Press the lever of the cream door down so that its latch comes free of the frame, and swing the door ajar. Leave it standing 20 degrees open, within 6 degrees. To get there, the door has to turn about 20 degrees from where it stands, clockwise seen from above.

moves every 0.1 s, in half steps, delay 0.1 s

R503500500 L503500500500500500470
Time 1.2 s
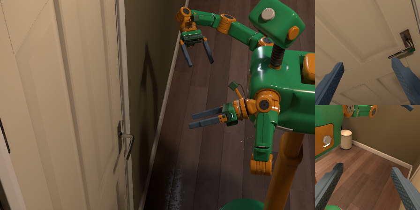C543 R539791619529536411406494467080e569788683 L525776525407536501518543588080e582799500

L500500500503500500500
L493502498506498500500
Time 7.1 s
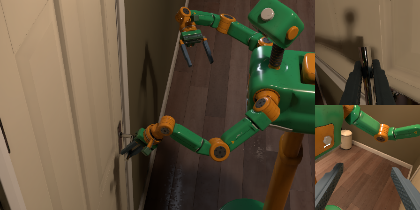C543 R539791619529536411406494467080e569788683 L467839541437577510424436511016e551816530

hold
hold
L501504502504502499500
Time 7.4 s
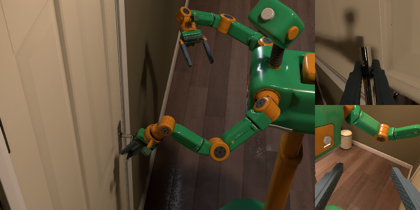C543 R539791619529536411406494467080e569788683 L467839541437577510424436511016e551816530

L503508503511502498500
L504516505521500497500
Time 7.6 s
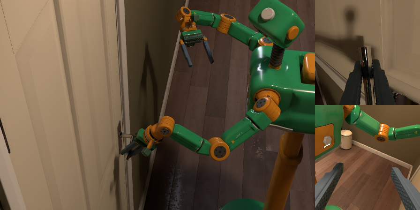C543 R539791619529536411406494467080e569788683 L467839542437577512424436509016e551816530

L504522507529500497500
L503524510530500495500
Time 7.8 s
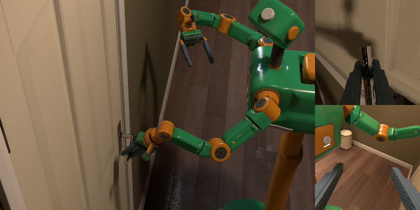C543 R539791619529536411406494467080e569788683 L467841542438576520423436502016e551816529

L505524512530500495500
L506524513530500495500
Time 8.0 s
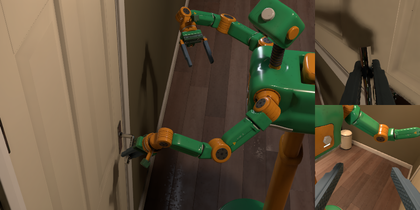C543 R539791619529536411406494467080e569788683 L467843543439573530422438494016e552817529

L506524516529500494500
L506524516529500494500
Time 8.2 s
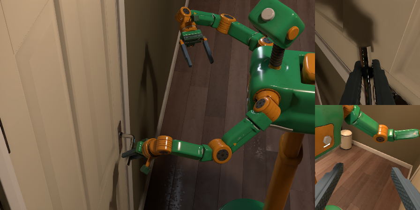C543 R539791619529536411406494467080e569788683 L467845545440569540421440486016e552817529

L507522518528500492500
L510518515520500493500
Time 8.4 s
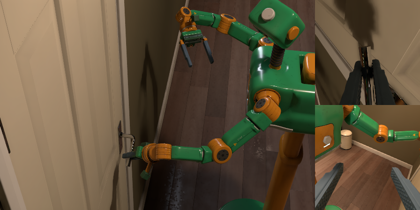C543 R539791619529536411406494467080e569788683 L468847546441565549420444479016e552817530

L515514508512502495500
L525510502503504497500
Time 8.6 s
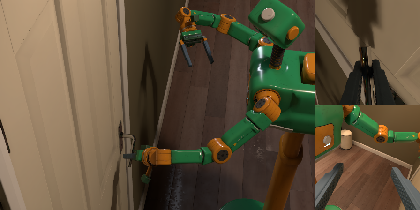C543 R539791619529536411406494467080e569788683 L468848547443561554419447475016e552817530

L536506493493506498500
L545498482480508501500
